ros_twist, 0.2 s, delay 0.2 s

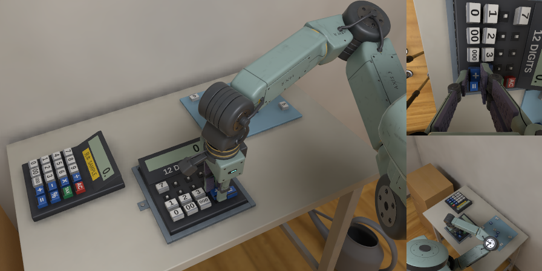R 479 252 880, 16 0 -99, 98 6 16, 20. Base. Camera -9 459 1510, 70 -26 -67, -38 -92 -4

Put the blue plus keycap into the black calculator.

twist: {linear: {x: -0.002, y: 0.000, z: -0.004}, angular: {x: 0.00, y: 0.00, z: 0.00}}
gripper: {position: 0.015}
cmd_vel: {linear: {x: 0.000, y: 0.000}, angular: {z: 0.00}}
